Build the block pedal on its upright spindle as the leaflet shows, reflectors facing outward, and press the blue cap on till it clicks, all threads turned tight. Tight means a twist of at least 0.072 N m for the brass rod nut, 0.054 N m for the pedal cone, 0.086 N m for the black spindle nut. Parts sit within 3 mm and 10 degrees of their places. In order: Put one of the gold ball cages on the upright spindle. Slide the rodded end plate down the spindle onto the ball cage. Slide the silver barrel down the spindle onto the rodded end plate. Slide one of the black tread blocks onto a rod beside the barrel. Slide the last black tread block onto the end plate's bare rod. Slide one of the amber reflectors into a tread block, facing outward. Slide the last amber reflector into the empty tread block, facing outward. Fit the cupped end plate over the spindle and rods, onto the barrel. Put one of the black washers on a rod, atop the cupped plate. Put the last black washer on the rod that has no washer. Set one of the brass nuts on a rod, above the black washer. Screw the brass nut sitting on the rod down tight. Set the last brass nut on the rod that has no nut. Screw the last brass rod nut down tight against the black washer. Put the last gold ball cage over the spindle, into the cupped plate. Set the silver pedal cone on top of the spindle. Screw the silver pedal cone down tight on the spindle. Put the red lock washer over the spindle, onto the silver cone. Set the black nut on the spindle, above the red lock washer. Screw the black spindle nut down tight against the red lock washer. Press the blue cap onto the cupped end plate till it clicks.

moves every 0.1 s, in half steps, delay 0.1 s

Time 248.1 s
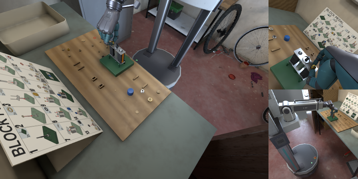C559 R481601369506600496474498403000t518533604i519562605m506535584r491531576l482532568e500548414

R496498496490384505500t500505500i500495498
R496498496492404503500
R498498496496440502500t500500499i500498499
R500500498500500498500t501503497i501496497m500499498r500500497l501499499
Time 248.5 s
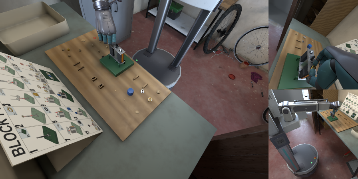C559 R481601368505600494539493408000t517536604i519560604m506537587r491531578l482532570e483549409

R500500502504564494500t501506496i502493496m500498496r500499496l501499496
R500500504507604492500t501507496m500498496r500499496
R502500504507620492500t500508496i501492496m500498496r500499496l502499496
R502498504507618492500m500498496r500499496l502500496
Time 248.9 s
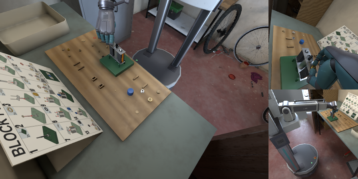C559 R481602369507600495477497403000t518536603i520559604m506534583r492530575l483531566e499549414

R502498502504608494500t501508496m500499496r500499496
R502498500506602496500m500499496r500499496l501499496
R502498498506600496500m500499496r500499496l500499496
R502498498506600496500i501493497l501500497
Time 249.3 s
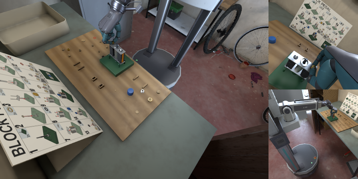C559 R481601369508600494416504446000t518537604i519559603m506533578r492529571l484530561e515547408

R502500498508606497500t500503499i500497499m500500499r500500499l500501500
R502500498508614495500t499500500i500501500m500501502r500501502l500501502
R500498498506586498500t500499500
R498498500504540500500t500499500i500501500l500500502
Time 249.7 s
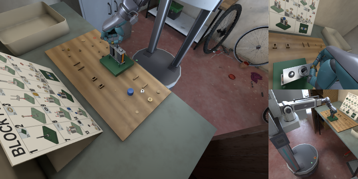C559 R482601369507600493401508514000t517536604i519560604m507533578r492529571l484531561e520546392

Rt501498500m500500501
R498500500t501497501i500502500
Rt500496499i499503500
Rt500498499
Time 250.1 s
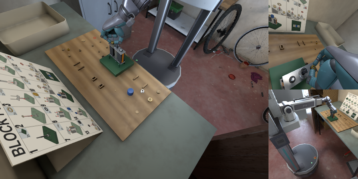C559 R482601369506600494402507519000t518533605i519562604m507534579r492530572l484531562e520546391

Ri500501500
R498500500500492500500m500503508r499502506l499501509
R498502500498452502500t500503499i500498499m500502507r500501505l499501508
R496502500496410504500t500501500i500499500m500502506r500501505l499501508
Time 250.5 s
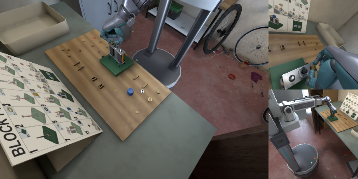C559 R482601369507600494400507505002t518532603i518563604m507535585r491531577l483531567e520546394

R496500500494394506500t500502500i500498500r500500501l499501503
R494498500491396507500t500499501i500501501
R494498500491398507500t500500501i500500501
R494498500492400505500
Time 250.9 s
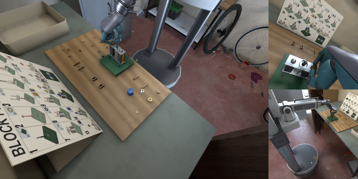C559 R481601369507600496424503435001t518533604i518563605m507536586r491531578l482532570e513547409

R494500498492396505500
R496500498492390505500
R496500496490384505500t500503500i501497499
R496500494490384503500t500505500i501495499
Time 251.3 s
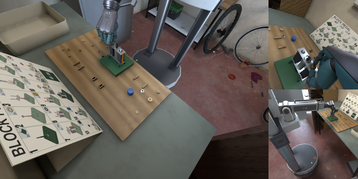C559 R481601368505600496493496400000t518534604i519562605m507536586r491531578l482532570e496549413

R496500496492402501500
R498498498494438500500t500500499i500499499
R500500500498492498500t500503497i500497497m500500498r500500497l501500499
R500500502504556494500t500506495i501494495m500498496r500499496l502499496
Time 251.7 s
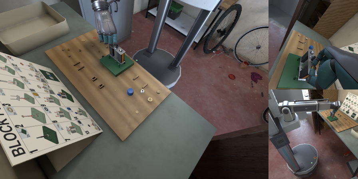C559 R481601368506600494536492407000t518536604i519560604m507536586r491531578l482532570e484550410

R500500502509600493500t500504497i500495497m500498496r500499496
R500500502508618495500t501504498i501495498m500498496r500499496l502499496
R500498504506616494500t501505498i501495498m500498496r500499496l501499496
R500496504504608496500t500505497i501494497m500499496r500499496l501499496
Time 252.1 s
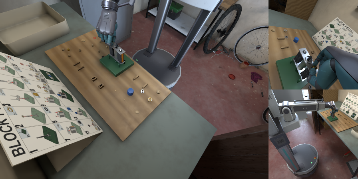C559 R481602368508600496460499409000t518537603i519559604m507534581r492530574l483531564e503548413

R500498504506602496500m500499496r500499496l501499496
R500498502506602496500m500499496r500499496l501500497
R498498502506600496500t500505497
R500498502506604496500t500503499i500498499m500500499r500500499
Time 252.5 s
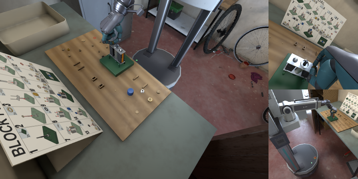C559 R482602369508600495409505459000t518537604i519558603m507532576r492529570l484530560e517547405

R500498502508614495500t500501500i500501500m500501502r500501502l500500502
R500496502506588496500t500499500
R500498502504544500500i500501500
Rt500499500i500501500m500500501
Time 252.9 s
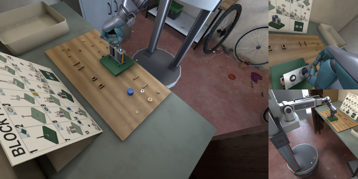C559 R482601369506600494402507518000t519536604i519561604m507533578r492530572l483530562e520546391

Rt500498500i500501500
Rt499497500i499502500
Rt499497499
R498500498
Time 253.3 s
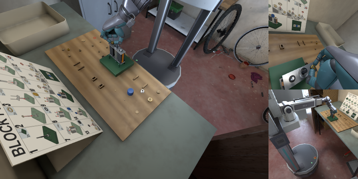C559 R482601369506600495402507518000t518533604i518563604m507533579r492530572l483530562e520546391

R500500498m500501503r500500502l500500503
Ri500500501r500501503l499501505
Rt500500501
Rm499501503r500501503
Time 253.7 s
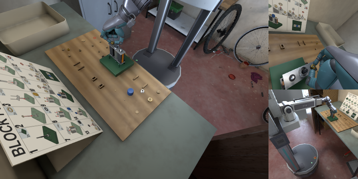C559 R482601369506600495402507518001t518532604i518563605m507534581r492531575l482531566e521546391

Rm499501503l500501502
R496502498500490500500m499502505r499501503l500502505
R494502498496448502500t499501500i500499500m500501503
R494500500492410503500m500501503l500501502
R496498500492396505500m500501501l500500501
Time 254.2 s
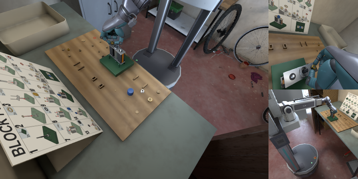C559 R482601369507600495400507493001t518532604i518563605m506535586r491532579l482532570e519546399

R494498500491396507500
R494500500491400507500
R494500500492400505500
R494500498492396505500
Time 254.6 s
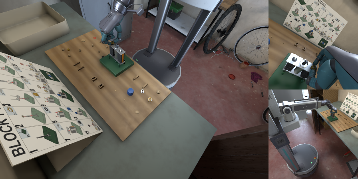C559 R481601368507600495432501427001t517533604i518563605m506536586r491532579l482532570e509548412

R494500496490390505500
R496500496490386505500t500503500i500496499
R498500496490384505500t500505500i500495499
R498498496492404503500i501495499
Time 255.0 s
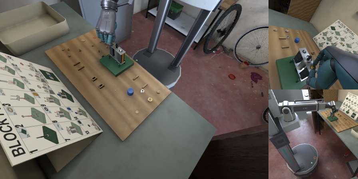C559 R481601368506600495505495400000t517534604i518561605m506536586r491532579l482532570e489549412

R496498496496442500500t500500499i500499499
R498500498500500498500t501501498i501496498m500500499r500499498l501500499
R500500502504564494500t501505496i501493496m500498496r501499496l501499497
R502500504507604492500t501507496i502492496l502499496
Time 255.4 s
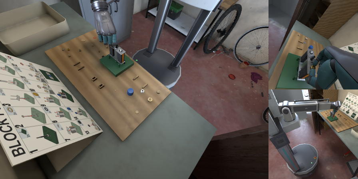C559 R480602367506600494528493404000t518535604i519559604m506536586r491531578l482532569e488550411

R502500504507618492500i501494496m500498496r500499496l502499496
R502498504507616492500t501509496i502492495m500498496r500499496l502500496
R502498500506608494500m501499496r500499496l501499496
R502498498506604496500i501493496m501499496r500499496l501499496
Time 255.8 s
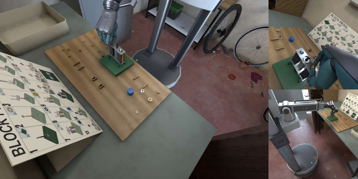C559 R481602369508600495449500414000t517536604i520558603m506533581r492530574l484531564e508548413

R502498498506600496500m500499496r500499496l500499496
R502500498506602496500t502507496m500499496
R502500498508606495500t501503498i501497498m500500499r500500499l500501500
R502500498510612495500t500499500i501500500m500501502r500501502l500500502
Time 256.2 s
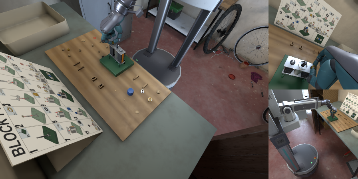C559 R481602369508599493405506471000t517536604i519558603m507532576r492529570l484530560e519546400

R500498498508586497500i501501500
R498498498504540500500t500499500l500500502
Rt500499500i500501500m500500501
Rt500497500i500501500
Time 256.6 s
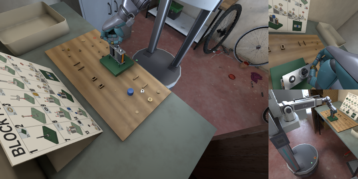C559 R482601369507600493402508519000t517535604i520560604m507533578r492530572l483530562e520546391

Rt500496500i500503501
Ri500503501
R498500500500490500500t500500499i500501500
R498500500498448502500i499500500m500501504r500500502l500500503
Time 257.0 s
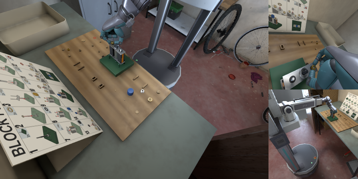C559 R482601369507600494402508518002t517531604i520563605m507533579r492530572l483530562e520546391

R498502500496408506500t500502500m500502506r500501503
R496500500493392508500i499500500m499502506l499502505
R494498500491396507500r500501503l499502505
R494498500492400505500m500501502
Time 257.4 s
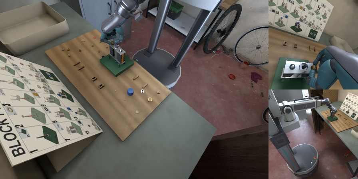C559 R481601368507600496410504456001t517533604i519562604m506535585r492531575l483531566e516547406

R494500500492400505500
R494500498492396505500m500501501l500501502
R494500498492388505500r499500501
R496500496490386505500t500503500i500497500m500501501l500500502
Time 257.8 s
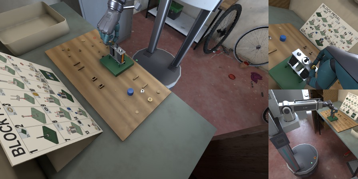C559 R481601368506600496464499407001t517533604i519563604m506536586r492531577l482532569e500548413

R496500494490384503500t500505499i500495499
R498500496492402501500t500505500l500500501
R498500498496440500500t501501499i500499499
R498500500500500498500t501503497i501496497m500499497r500499497l501500498
